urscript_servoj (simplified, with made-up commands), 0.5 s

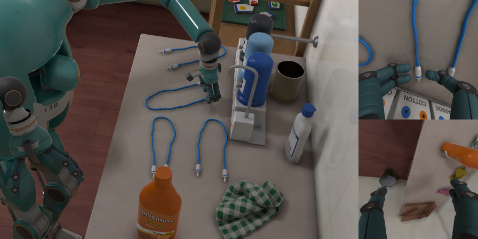R joints 55 102 -16 138 96 -93 20, 346 -335 284, 41 -12 -91, 74 62 25, 126, tips 0 -75 146, 12 74 147, -12 74 147. L joints 55 74 -54 95 75 -81 -10, 468 403 22, 7 10 -99, -72 69 2, 26, tips 0 22 130, 12 -21 131, -12 -21 131. Torso joints 484. Camera 861 -944 1309, -24 66 -71, 90 43 9
right: servoj([0.9549, 1.7728, -0.2829, 2.3999, 1.6826, -1.6145, 0.3492])
right: rq_move(0)
right: set_thumb([0.000, -0.075, 0.146])
right: set_index([0.012, 0.074, 0.147])
right: set_middle([-0.012, 0.074, 0.147])
left: servoj([0.9575, 1.2879, -0.9511, 1.6641, 1.3161, -1.4073, -0.1746])
left: rq_move(203)
left: set_thumb([0.000, 0.022, 0.130])
left: set_index([0.012, -0.021, 0.131])
left: set_middle([-0.012, -0.021, 0.131])
set_torso([0.484])

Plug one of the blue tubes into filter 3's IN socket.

left: servoj([0.9322, 1.2643, -0.9635, 1.6446, 1.2867, -1.3731, -0.1743])
left: set_thumb([0.000, 0.022, 0.129])
